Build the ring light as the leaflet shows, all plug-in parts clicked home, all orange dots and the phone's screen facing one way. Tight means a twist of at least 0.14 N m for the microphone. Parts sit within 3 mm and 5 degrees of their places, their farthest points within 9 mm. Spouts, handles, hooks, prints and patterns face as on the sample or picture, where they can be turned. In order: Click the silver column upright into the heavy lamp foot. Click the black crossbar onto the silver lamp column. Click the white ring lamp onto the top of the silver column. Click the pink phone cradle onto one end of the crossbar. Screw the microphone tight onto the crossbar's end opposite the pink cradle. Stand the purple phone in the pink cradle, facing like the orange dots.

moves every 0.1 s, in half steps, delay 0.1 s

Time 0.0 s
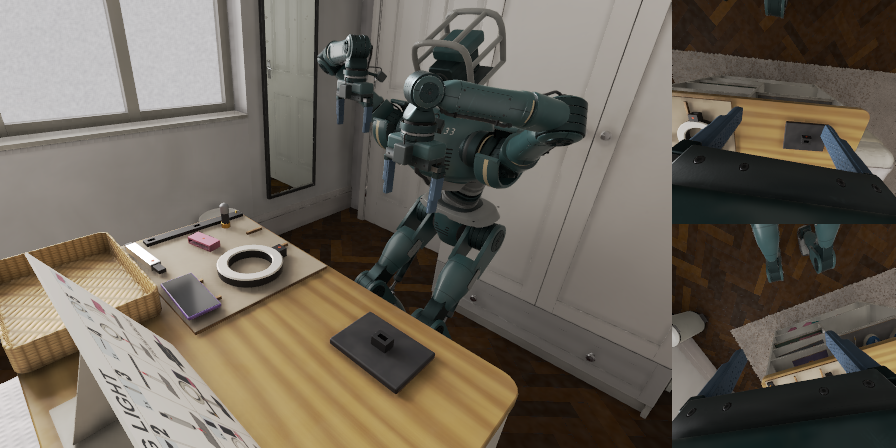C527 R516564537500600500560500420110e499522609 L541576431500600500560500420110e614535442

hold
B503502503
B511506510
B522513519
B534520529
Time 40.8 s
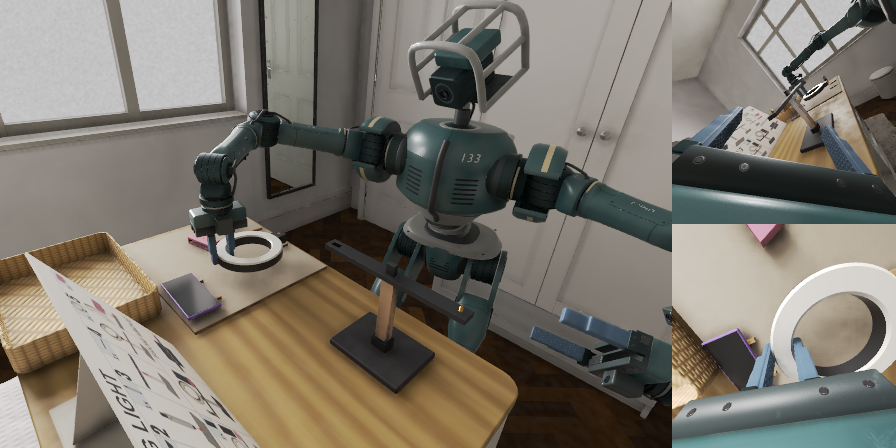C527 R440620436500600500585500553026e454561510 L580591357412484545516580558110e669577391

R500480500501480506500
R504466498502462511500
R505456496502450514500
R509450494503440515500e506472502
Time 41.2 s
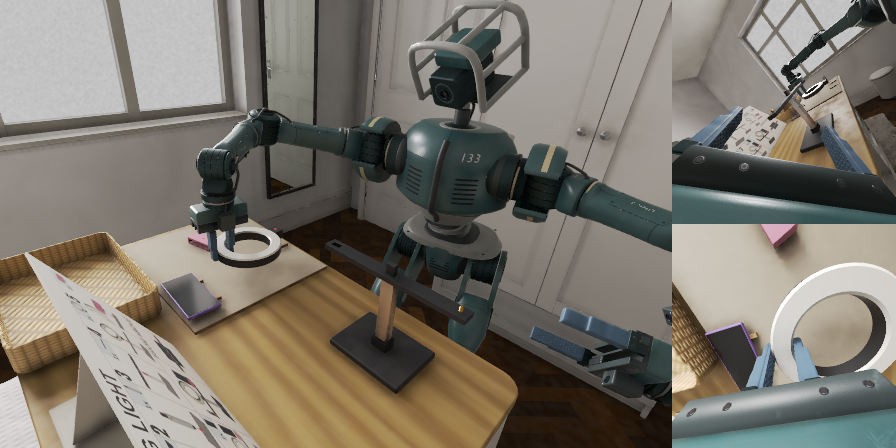C527 R441617436495600500576503565026e454560510 L580591357412484545516580558110e669577391

R512448494504438518500
R515450494505436519500
R516452492508436519500
R519454492511436518500
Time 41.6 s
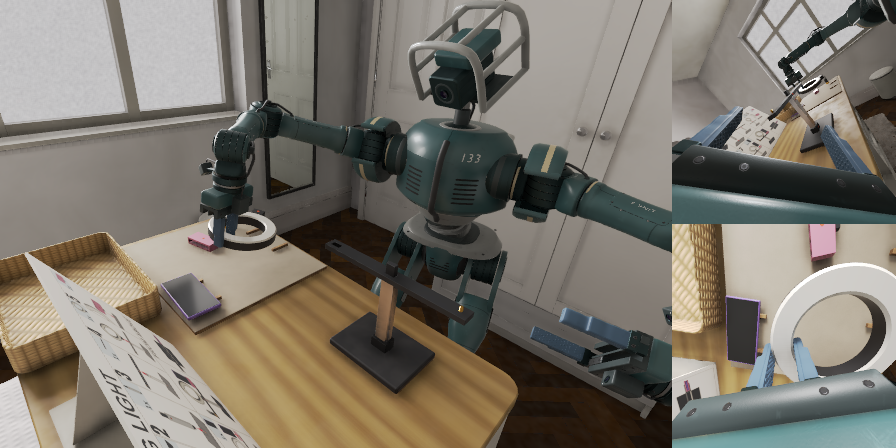C527 R443606435483599498540509591026e455555511 L580591357412484545516580558110e669577391

R523454490513438520500
R526456489513438522500
R524456488514438521500
R526458489517438521500e510472493
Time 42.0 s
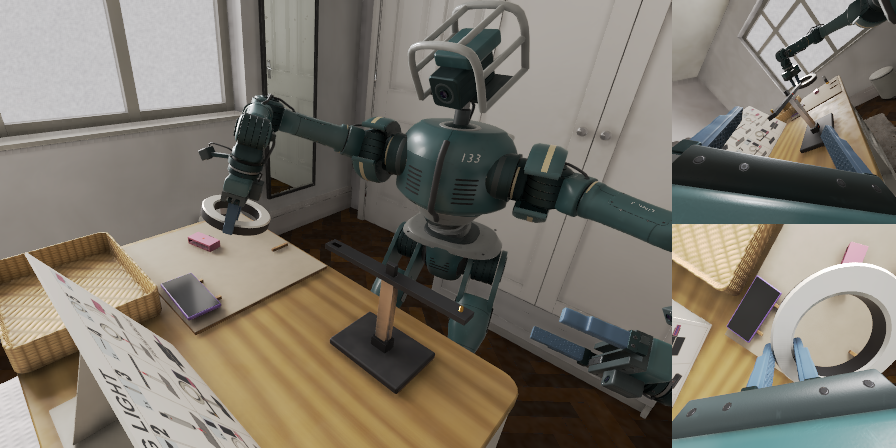C527 R447597433470595495494503600026e457551510 L580590357412484545516580558110e669577391

R527458488519440522500
R530460487519440525500
R530460487520440523500
R529460485522442524500
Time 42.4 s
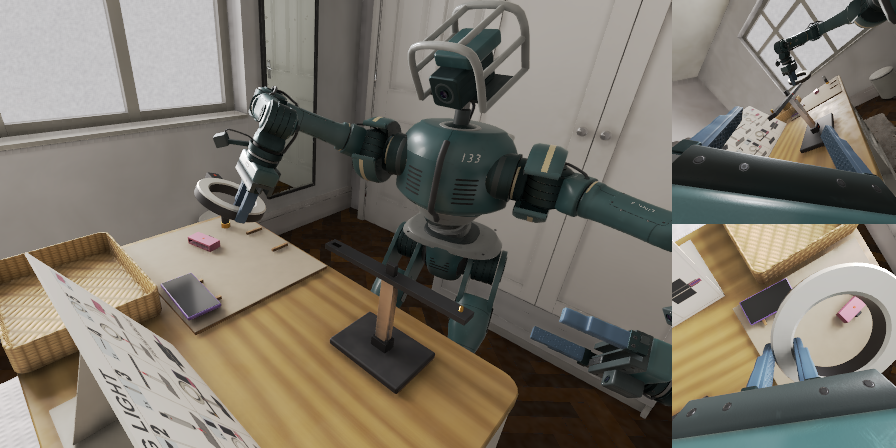C527 R453589430458590491452487587026e459546508 L580591357412484545516580558110e669577391

R531460486523442525500
R532462484525444527500
R534462485528444526500e519468485
R532462484529444527500e521466483
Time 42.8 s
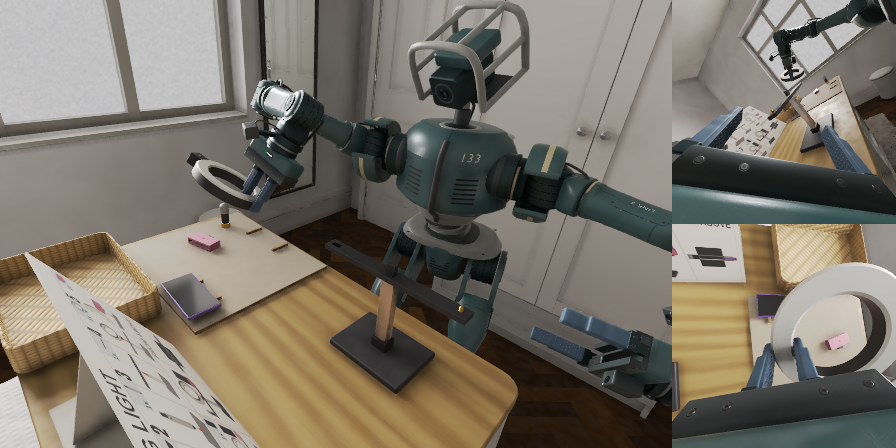C527 R458581428449585486428467561026e461541505 L580591357412484545516580558110e669577391

R534464485528446529500e519470485
R533464483530448530500e521472483
R535464484533448530500
R535464484533450530500
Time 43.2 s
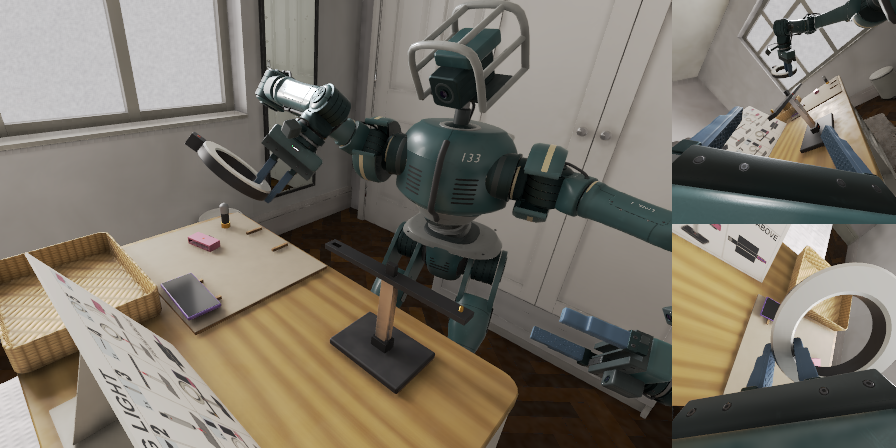C527 R465574424439577480421443520026e466534501 L580590357412484545516580558110e669577391

R536466482531450531500
R536466482533452533500
R537466481535452534500
R537466481536454535500
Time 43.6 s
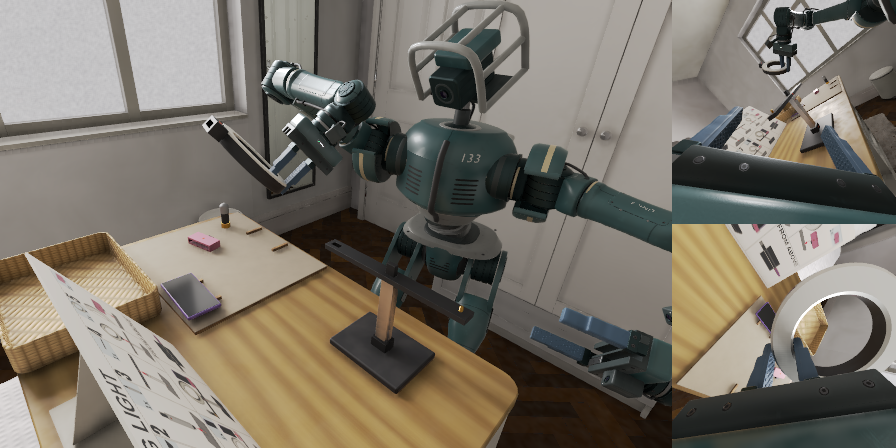C527 R474566420431567473439426472026e471529497 L580591357412484545516580558110e669577391

R537468481536456535500
R539468482538458536500
R539468482538458536500e534470488
R539468482537460538500e536468489
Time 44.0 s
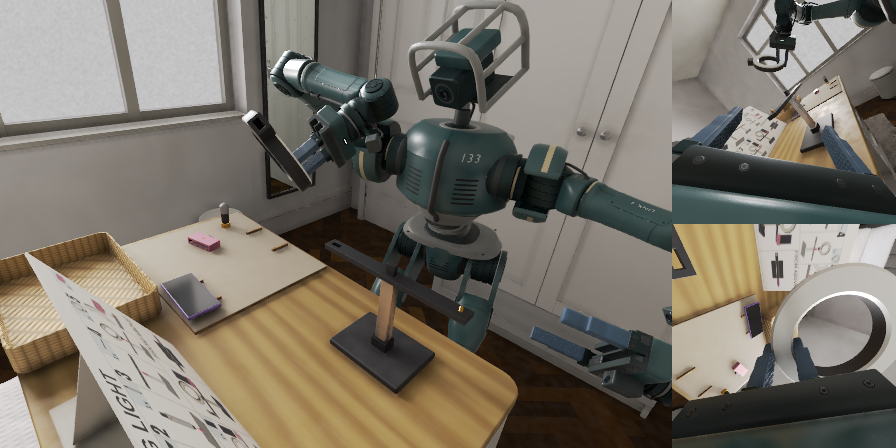C527 R481559416425557466473427437026e477524493 L580591357412484545516580558110e669577391

R539470479538462539500e537472488
R540470477540462540500
R540470477540464540500
R540470480538466542500
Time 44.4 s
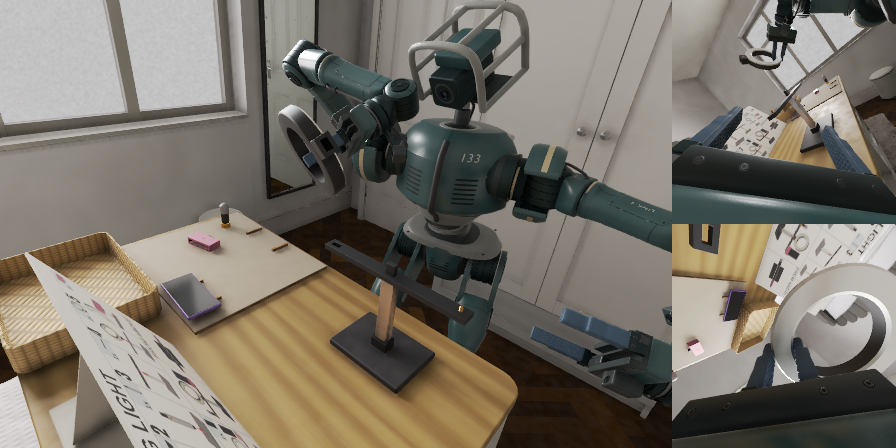C527 R490552412421546459512447416026e485518490 L580591357412484545516580558110e669577391

R541470479538466542500
R540472477540468543500
R541472476539470545500
R541474476539472545500
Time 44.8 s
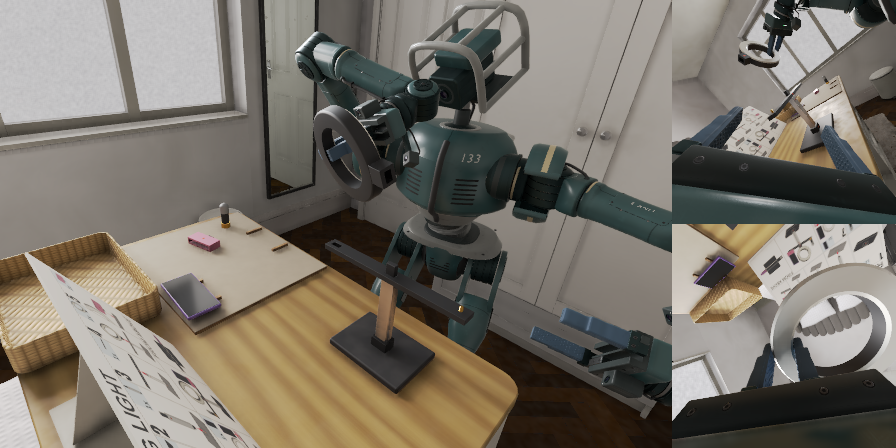C527 R498546407420535451545482413026e492513488 L580590357412484545516580558110e669577391

R541474476539472547500
R541476476539474547500
R543476473539476547500
R543478473538478549500
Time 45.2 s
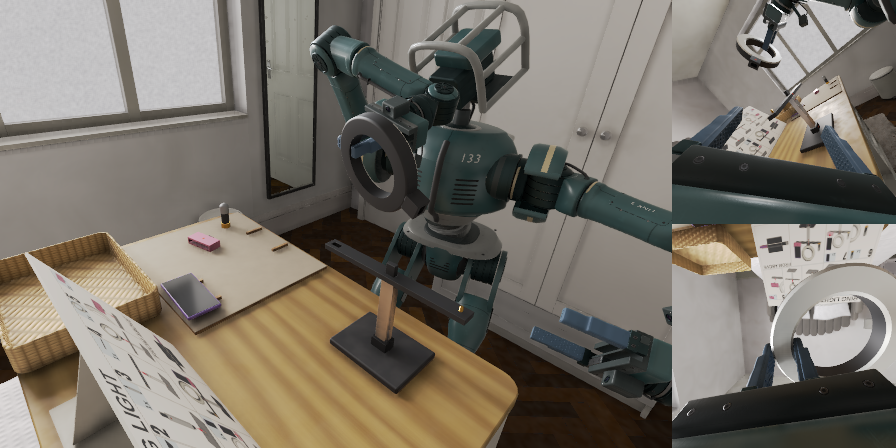C527 R507541402421524444561524424026e501510486 L580590357412484545516580558110e669577391

R542480472540478550500
R541482469538480552500
R541484466538482552500
R538490463537484553500
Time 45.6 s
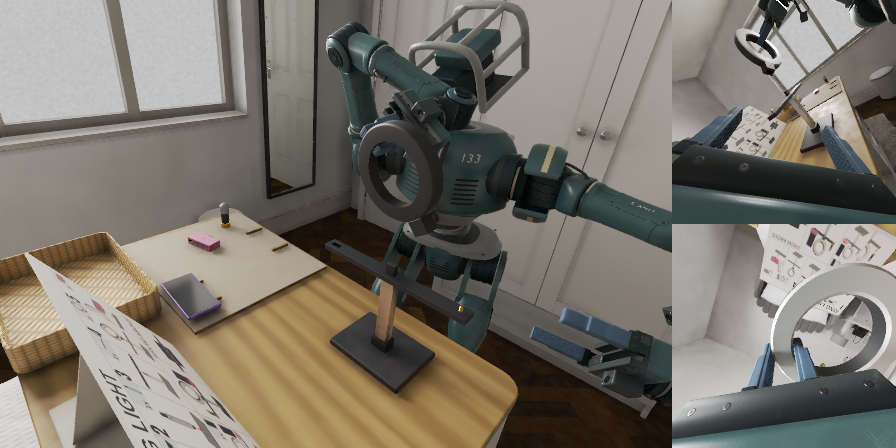C527 R515537396423512437554565447026e510508483 L580590357412484545516580558110e669577391

R532496461536484552500
R520506460530486546500
R511514463525490539500
R501520473516494525500
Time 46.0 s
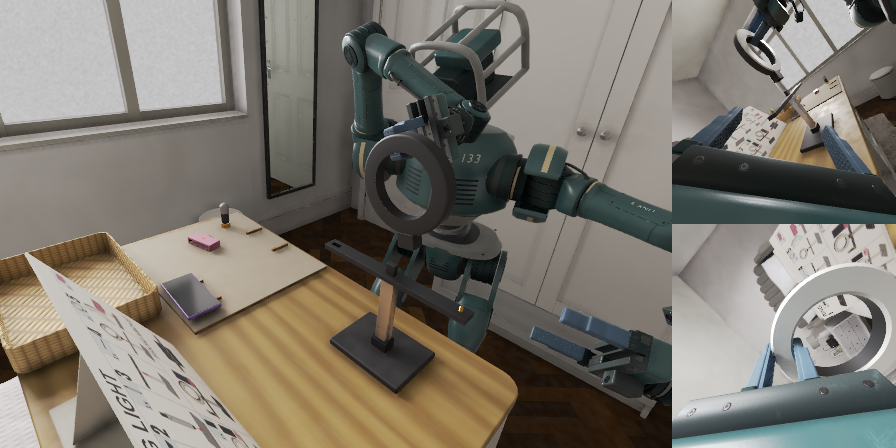C527 R522536388428502431529591472026e518508480 L580591357412484545516580558110e669577391

R498520483509496512500
R498516493
R498510499
R499506502
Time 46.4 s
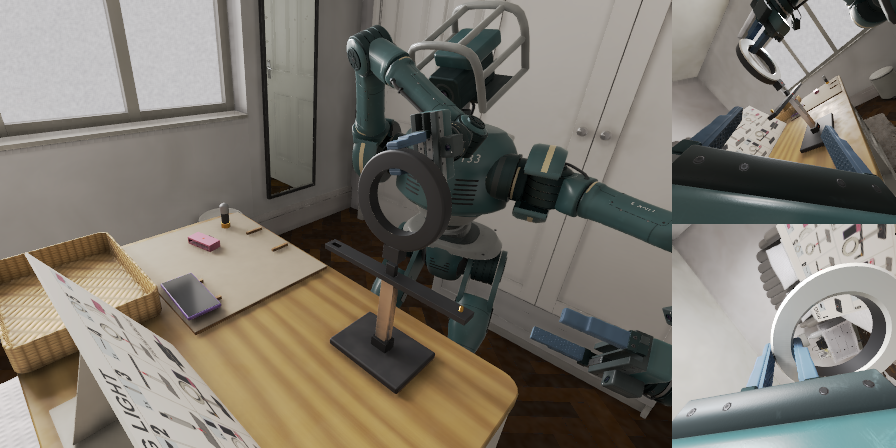C527 R522540383430499429519596481026e520509477 L580591357412484545516580558110e669577391

hold
hold
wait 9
R500500503
R501502506502502501500
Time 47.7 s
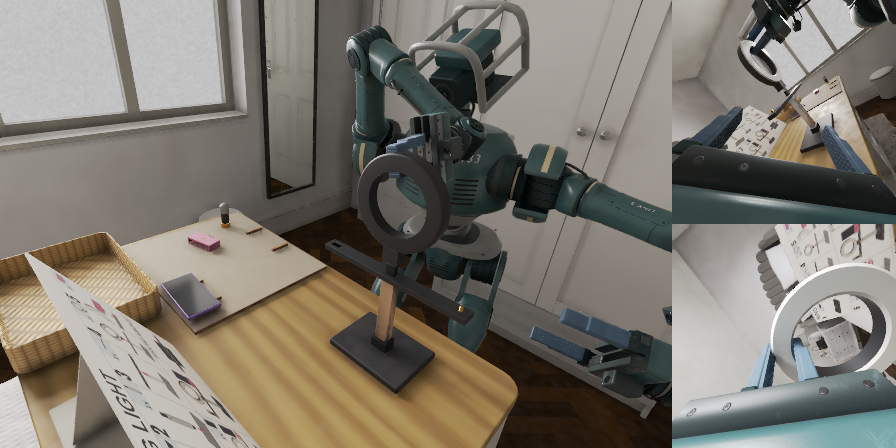C527 R522541384430499429519596481026e520509477 L580591357412484545516580558110e669577391

R501506506
R502510504500502500500
R500514503
R500516500
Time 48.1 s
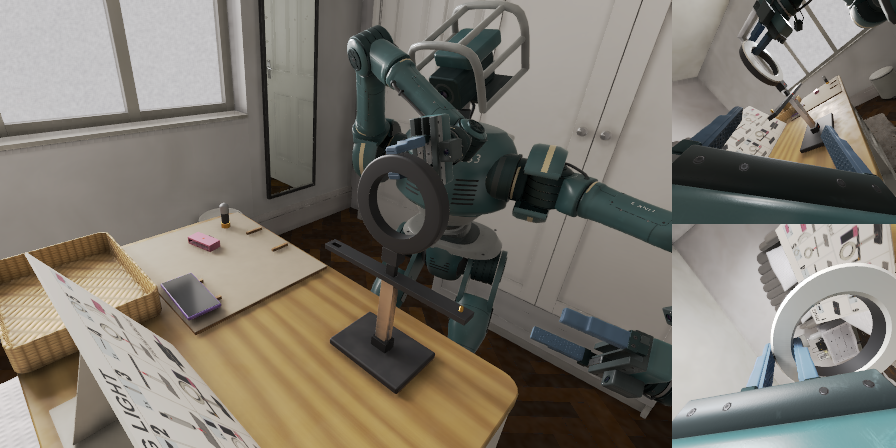C527 R522541384429500429518596481026e520509477 L580591357412484545516580558110e669577391

R500522500
R500528500e492512484
R500528500e484518478
R499528502e486516479
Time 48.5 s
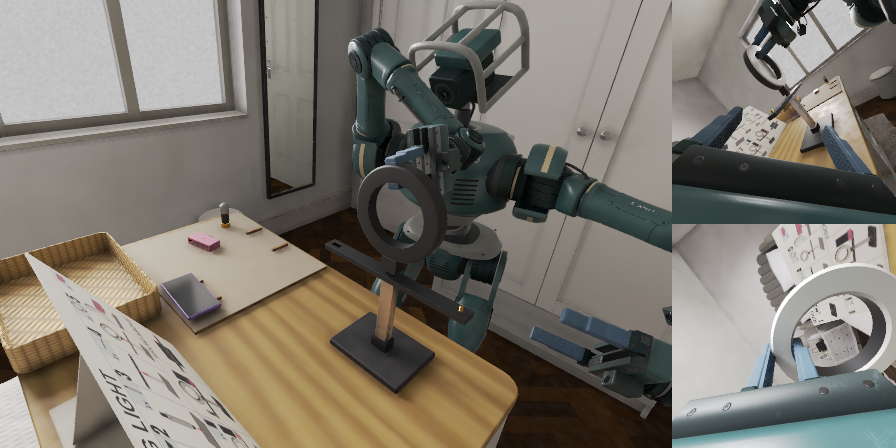C527 R522546385429499430518596481026e520511475 L580591357412484545516580558110e669577391

R499532502
R500542500
R500548497
R500550497
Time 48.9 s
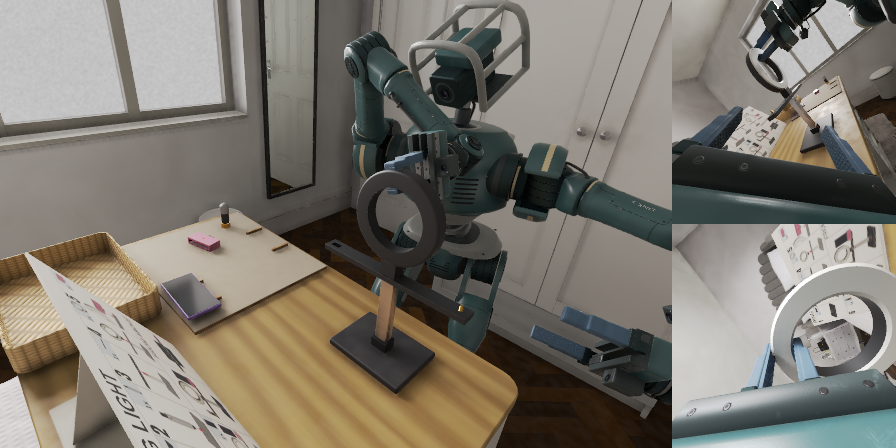C527 R522548385429497430517596479026e518512472 L581590357412484545516580558110e669577391

R500546497
R500536497
R500522497
R500508497
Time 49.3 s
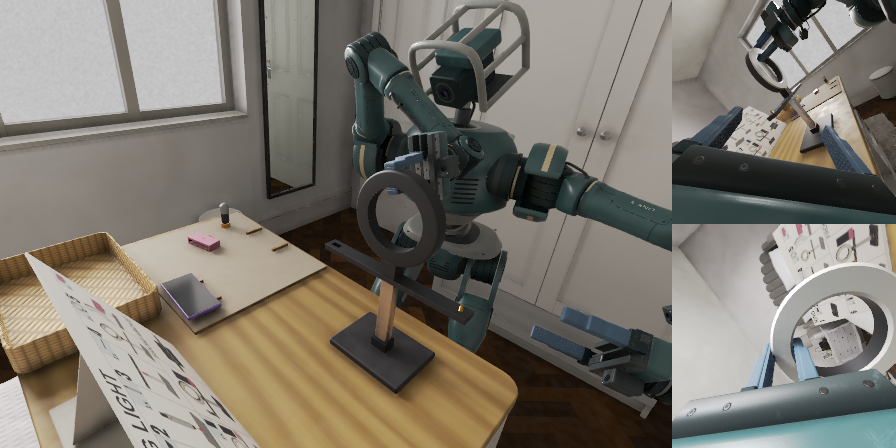C527 R522548385429496430517596478026e519512472 L581590357412484545516580558110e669577391

R500500497
R500496500
hold
hold
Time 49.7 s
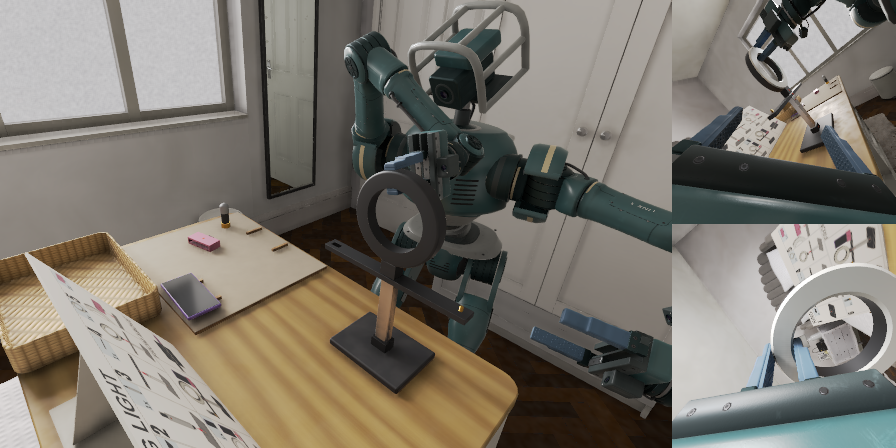C527 R522548384429498430517596480026e519512473 L580591357412484545516580558110e669577391

hold
R500500503501500498520
hold
hold
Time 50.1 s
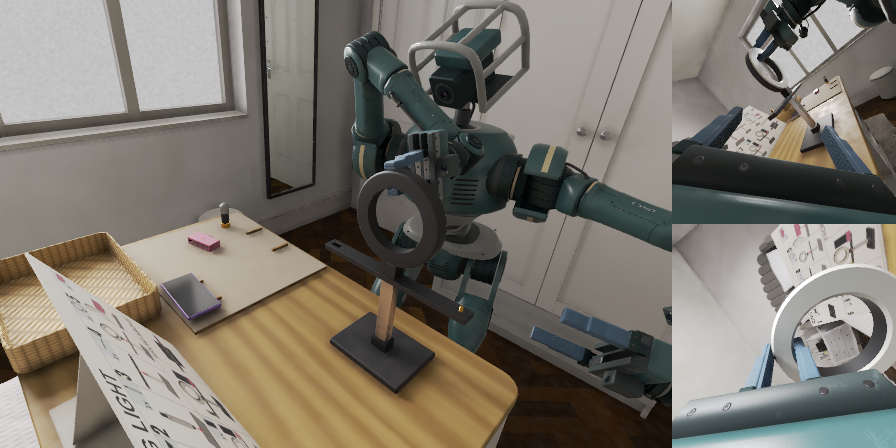C527 R522548385429499430518596481033e519512473 L580590357412484545516580558110e669577391

hold
hold
L500500500
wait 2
R505500504
R512500511
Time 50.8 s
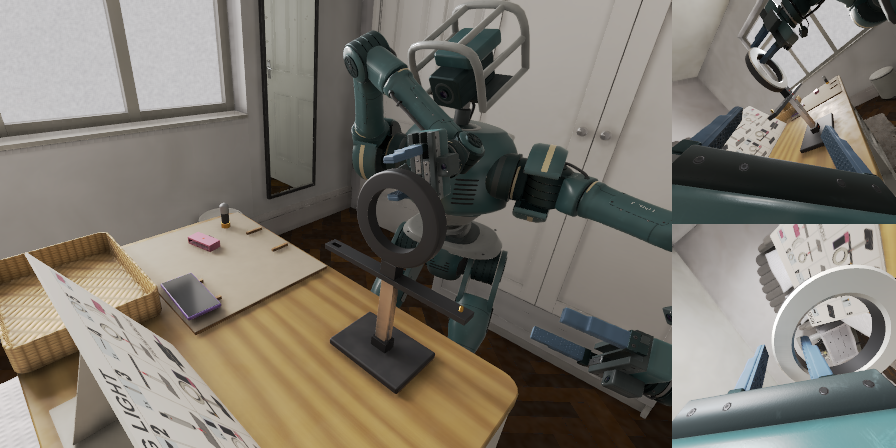C527 R522548385429500430518596481046e518512473 L580590357412484545516580558110e669577391

R523500523
R527500533498500499500
R526502545496504492500
R519506555492508481500
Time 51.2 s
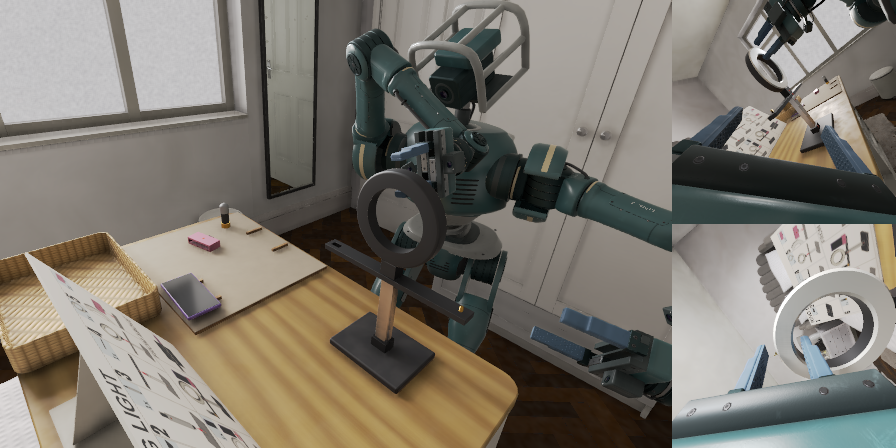C527 R526548389429500430519596481046e520511474 L580590357412484545516580558110e669577391

R497512563484516468500
R474518568477522457540
R451522568475526451540
R439524564473528449540e448498528
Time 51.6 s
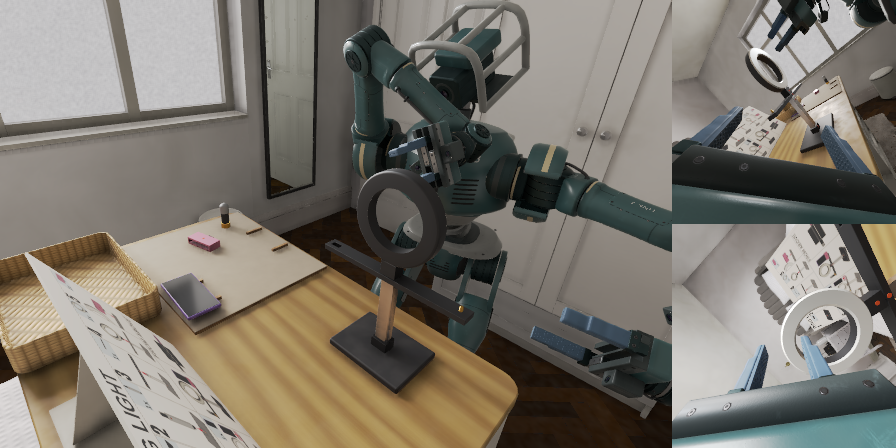C527 R526550402423508436536588468051e517509477 L580590357412484545516580558110e669577391

R431526558472532448540e454494538
R430528555470534450536e448498536
R430528552469536451500e439508531
R427530550470538454500e431514531
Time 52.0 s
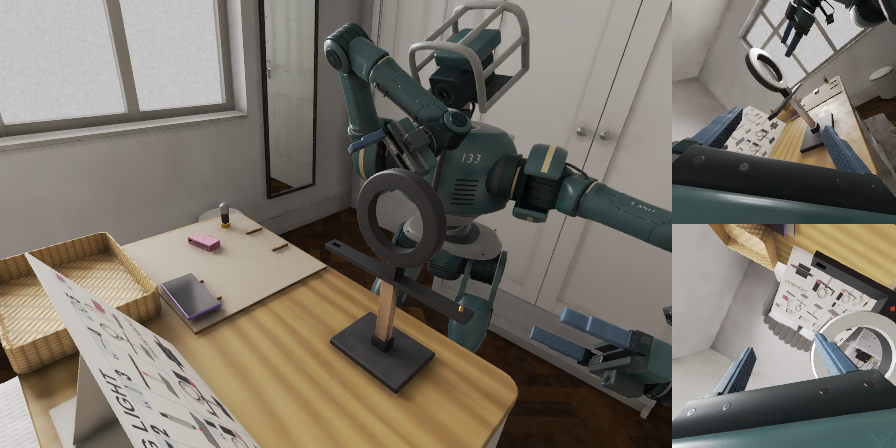C527 R514555413418524448553566446082e506509484 L580590357412484545516580558110e669577391

R428528548471540455500
R428530548470540457500
R428530548470542460500
R428530545472544461500
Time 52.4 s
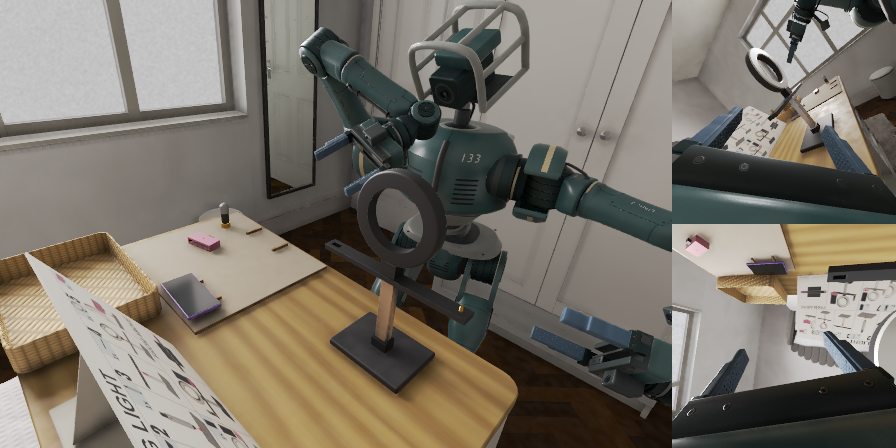C527 R498561425417544466549529418105e492512491 L580590357412484545516580558110e669577391

R429530544471546463500
R429532544472548464500e446530547
R429532544473550467500
R432532544474552468500
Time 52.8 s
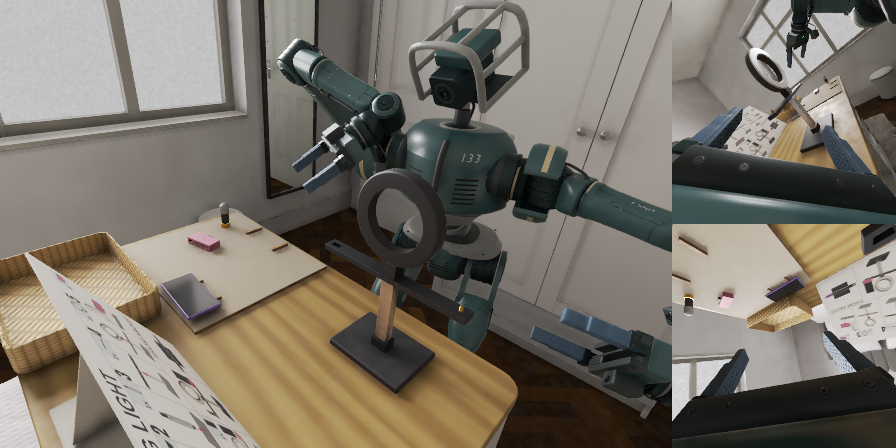C527 R483568434423561481523499403105e479519501 L580590357412484545516580558110e669577391

R430534542476554469500
R431534541476554472500
R431534541478554473500
R433534542479556474500e470538545
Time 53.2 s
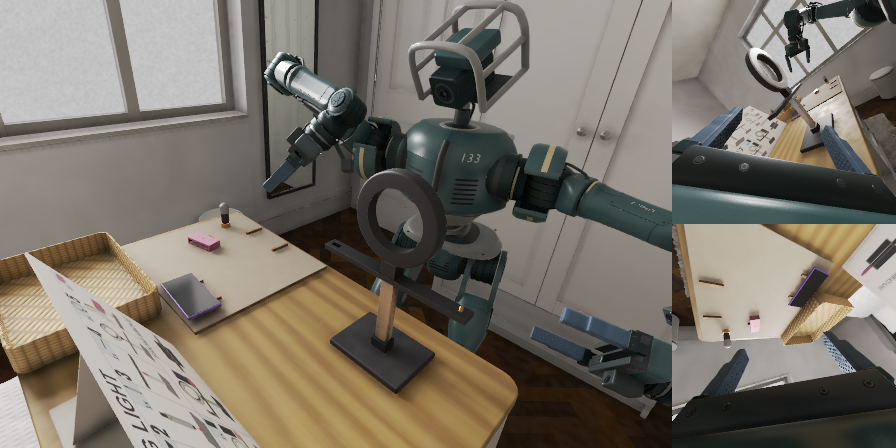C527 R468575443434575497482480404105e469527510 L580590357412484545516580558110e669577391

R434534540481558475500e474536541
R435536539481560478500e478536536
R434538538484560478500
R434540538486560479500
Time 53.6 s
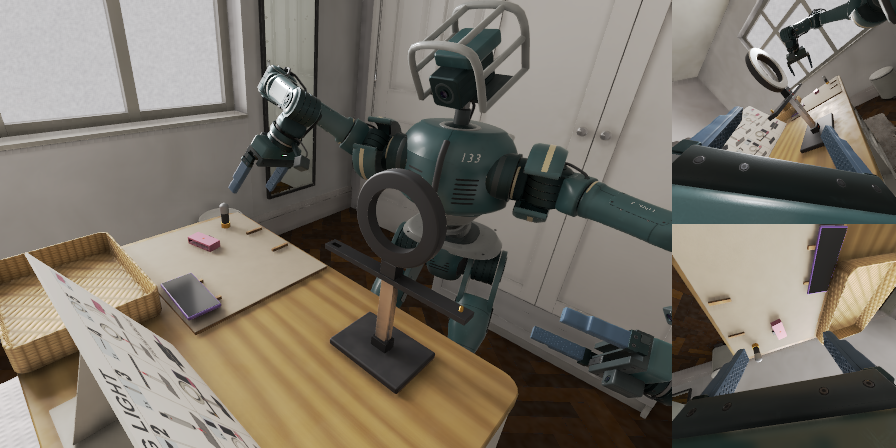C527 R456582451448585508446474420105e463535519 L580590357412484545516580558110e669577391

R435538536489560482500
R438540536492562481500
R439542534493564482500
R439544534495564484500
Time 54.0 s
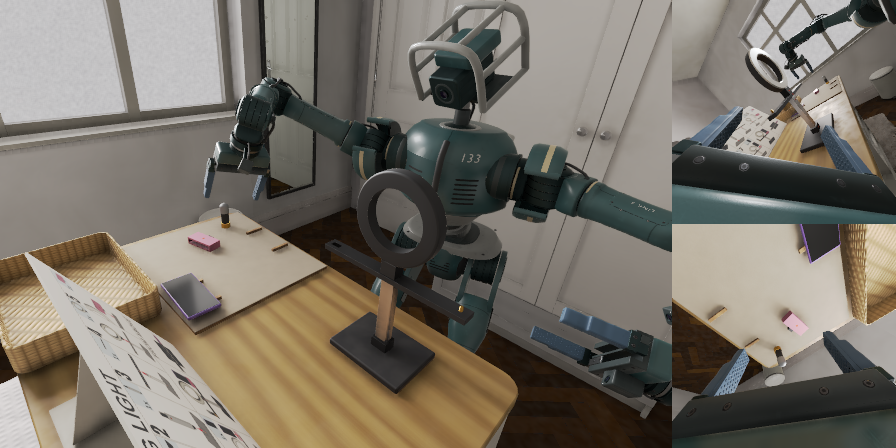C527 R441591460470593520411480460105e459543523 L580590357412484545516580558110e669577391

R440548532498562486500
R443550532501562486500
R447554530502564487500
R452558526504564485500
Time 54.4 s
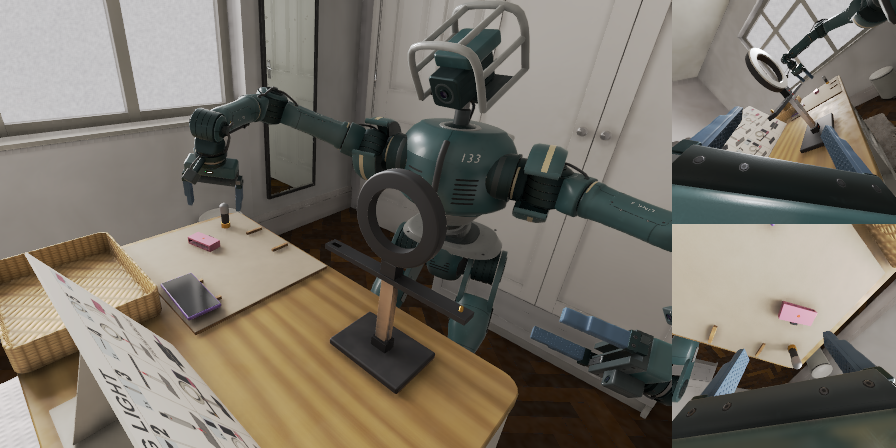C527 R429601467493596527401491504105e457549523 L580590357412484545516580558110e669577391

R460560520505556486500
R469558514507546490500
R480548510504530495500
R491534506501516498500
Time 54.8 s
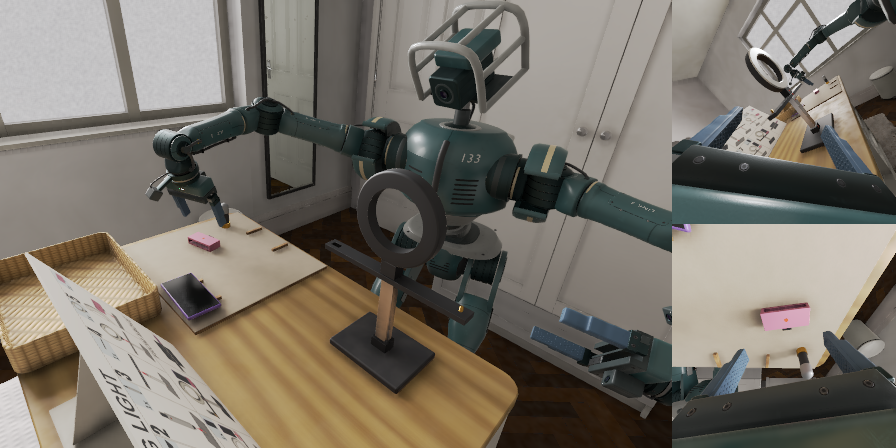C527 R420613472514594530410499544105e455555516 L580590357412484545516580558110e669577391

R498516503501506498500
R500506500
R501500498500500500500
R500500500
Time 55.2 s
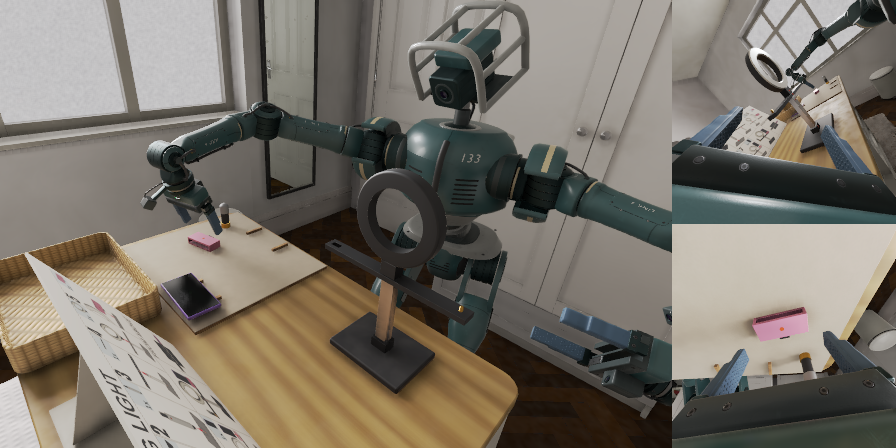C527 R419618472517594530414500551105e455557515 L580590357412484545516580558110e669577391

hold
R500500500
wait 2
R500510500
R498520499
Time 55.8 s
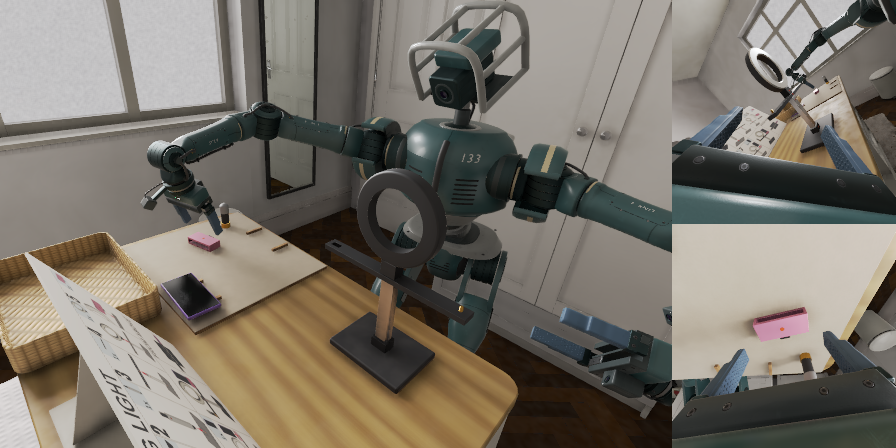C527 R419618472517594529414500551105e455557515 L580590357412484545516580558110e669577391

R498534499
R500540497
R501542498
R500536500498500499500
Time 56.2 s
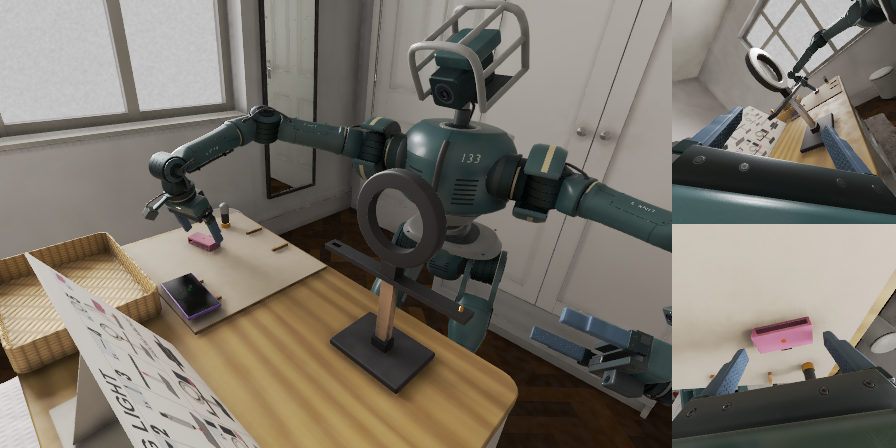C527 R419625472517594530414500551105e454560514 L580590357412484545516580558110e669577391

R500526500
R500516500
hold
hold
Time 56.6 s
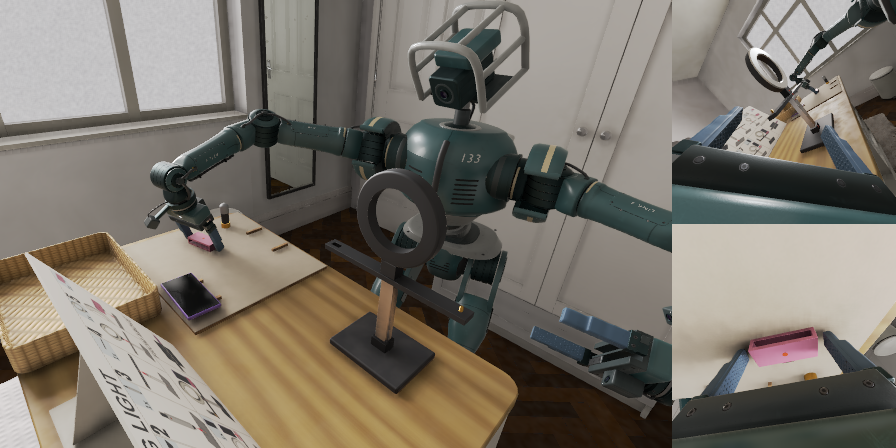C527 R419630472518594529414501551105e454562514 L580590357412484545516580558110e669577391

R500500500500500500464
hold
hold
hold
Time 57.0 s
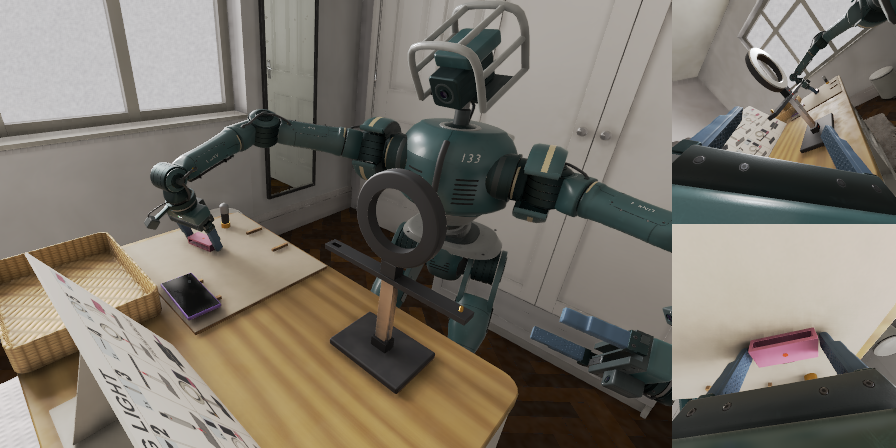C527 R419630472518594529414501551089e454562514 L580590357412484545516580558110e669577391

hold
hold
R498498499
R500492500
R500484500
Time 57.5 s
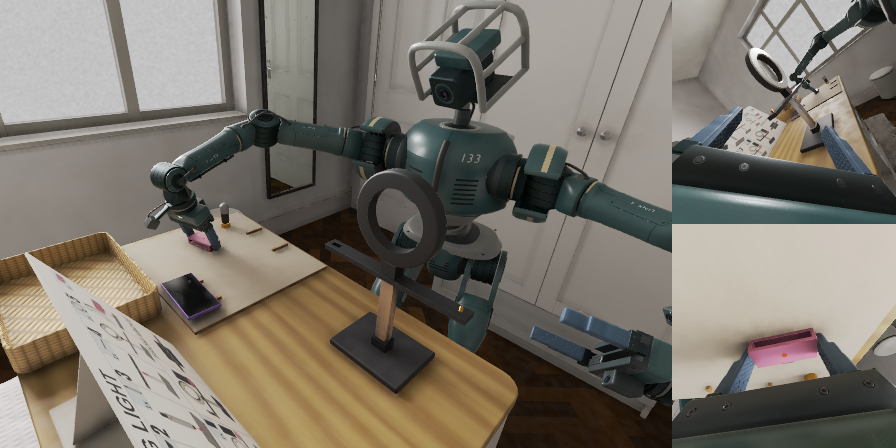C527 R419630472518594529414500551081e454562514 L580590357412484545516580558110e669577391

R500470500
R500458500
R500458500
R500466500
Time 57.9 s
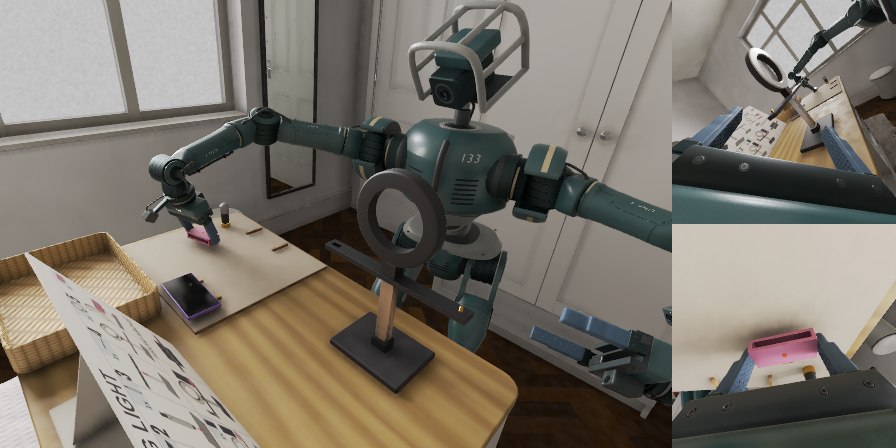C527 R419624472518594529414501551081e454560514 L580590357412484545516580558110e669577391

R500482500
hold
hold
hold
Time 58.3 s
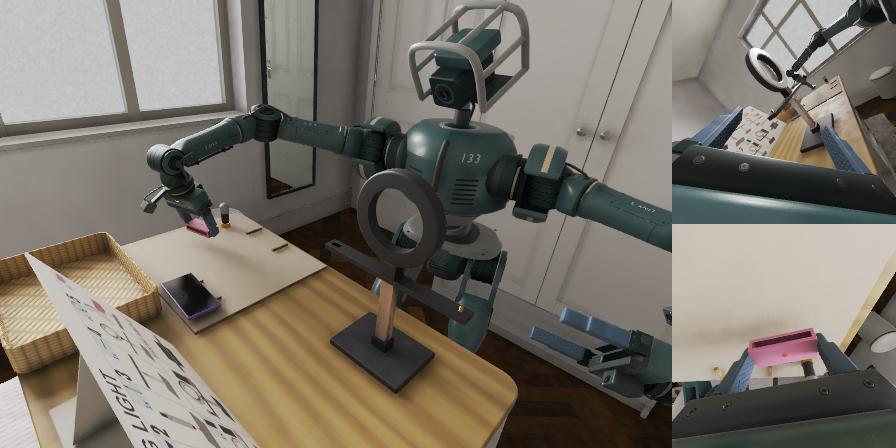C527 R419620472518594529414501551081e454559515 L580590357412484545516580558110e669577391

hold
R502488497498502503500
R508474493492502507500
R521454483485502513500
R536438472475504519500
R554430458470504523500
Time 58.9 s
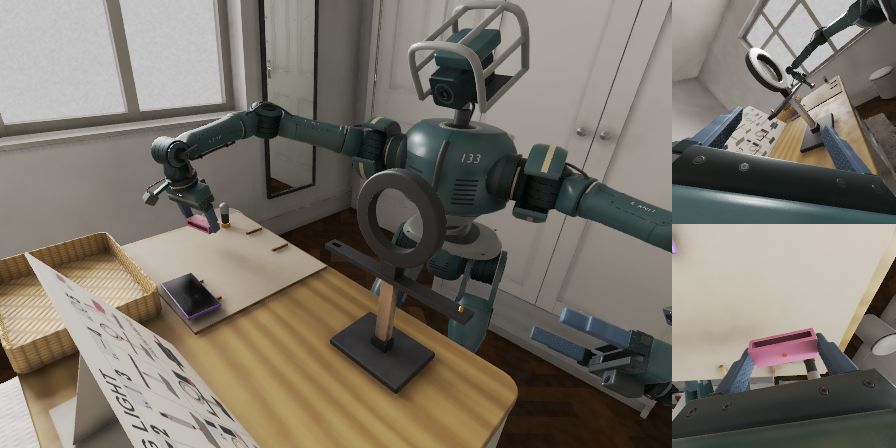C527 R421615470513596524415499552081e455557519 L580590357412484545516580558110e669577391

R569432449466506525500
R578440444465506526500
R582444442465506526500
R584448439465504526500
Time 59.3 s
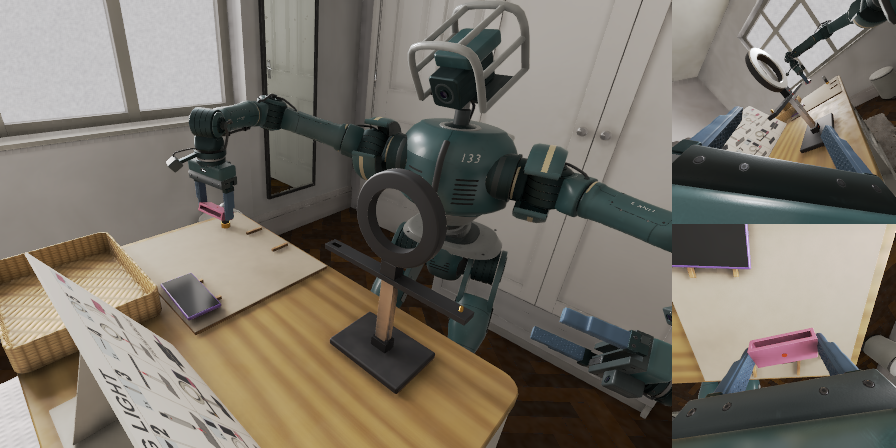C527 R434601460495600500417496556081e456554531 L580590357412484545516580558110e669577391

R586454437465504526500
R588458437465504526500e505478496
R590458435465506526500e507466485
R590460435465506526500e509458469
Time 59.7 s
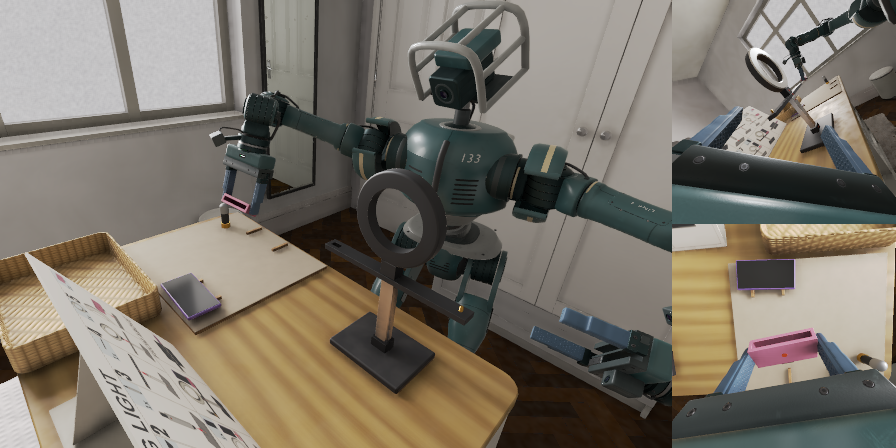C527 R452591447475594476420494560081e458552533 L580590357412484545516580558110e669577391

R591464433463506525500
R591466433463504525500
R591468433465504526500
R591470431464506528500e533436404
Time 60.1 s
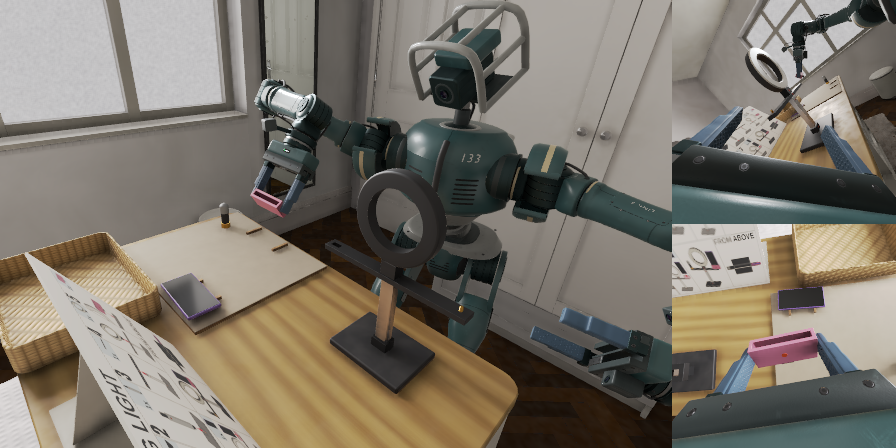C527 R470583433457578455424495564081e460542524 L580590357412484545516580558110e669577391

R591472431464506528500e545434391
R589476429465504526500e558442381
R585484431466504525500e567458375
R572496435470504520500e568476384
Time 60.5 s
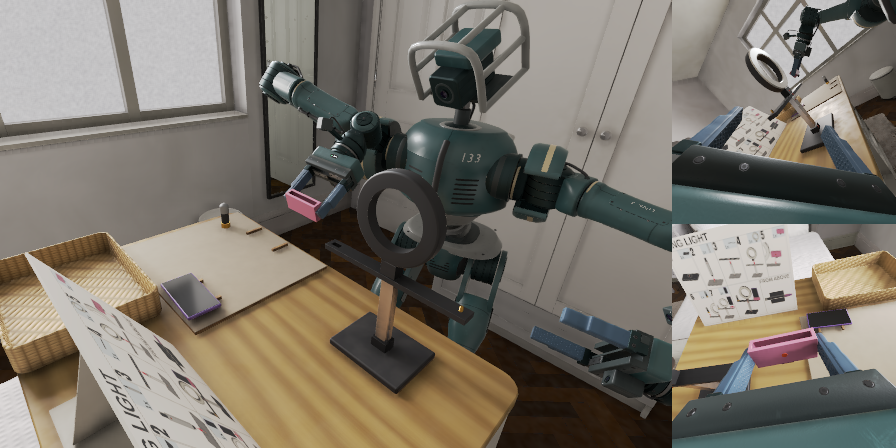C527 R489577419441555440427496568081e469529502 L580590357412484545516580558110e669577391

R557506445475504516500e562490402
R533516463484502511500
R514518478
R502516491499500502500
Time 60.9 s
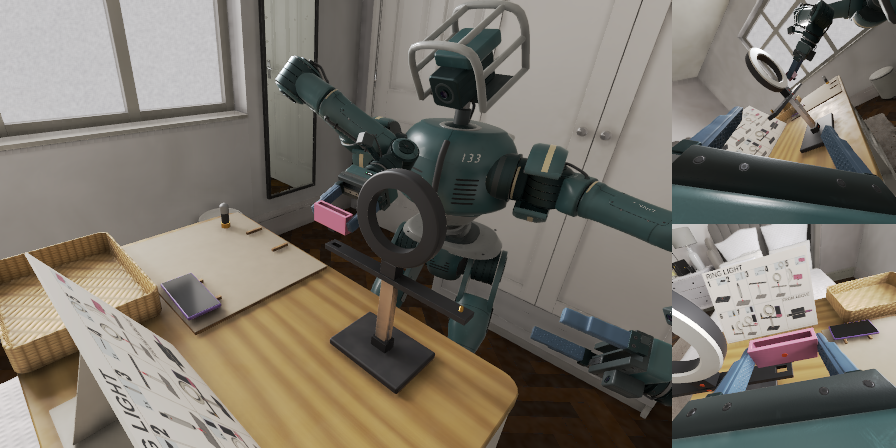C527 R501578407434535434429499571081e481527481 L580590357412484545516580558110e669577391

R498512499
R500508500
R500504500
hold
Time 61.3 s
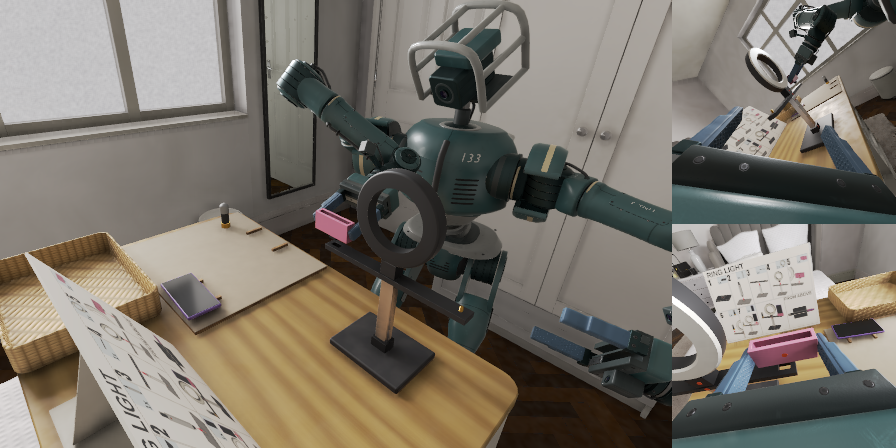C527 R501580406433534434429499571081e482528479 L580590357412484545516580558110e669577391

hold
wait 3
R502502497
R505502496
R509506494
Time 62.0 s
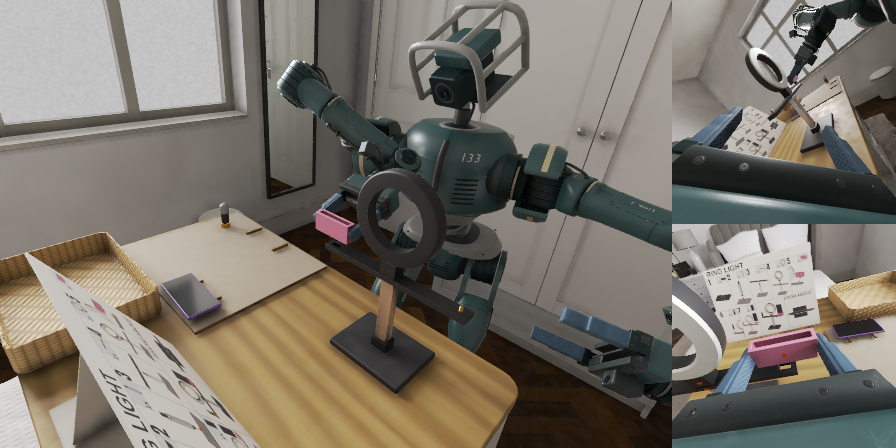C527 R502581405433535434429499571081e482528478 L580590357412484545516580558110e669577391

R508508496
R505510496
R501512498
R501516498
